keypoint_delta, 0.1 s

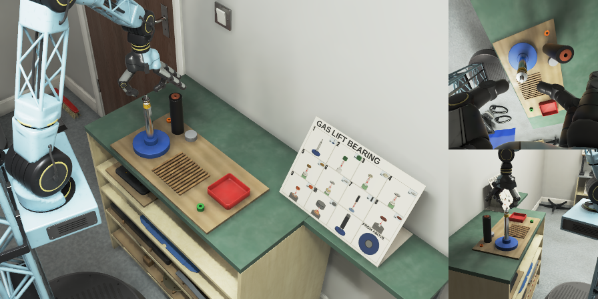R -267 1200 1534, 0 100 0, 94 0 34, 52, tips 0 -39 162, 30 125 157, 0 36 164, -30 125 157. Camera 2269, 0 69 72, 100 0 0

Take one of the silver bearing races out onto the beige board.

R500512500507499503493499498t500503496i500500500m500496497r500500500
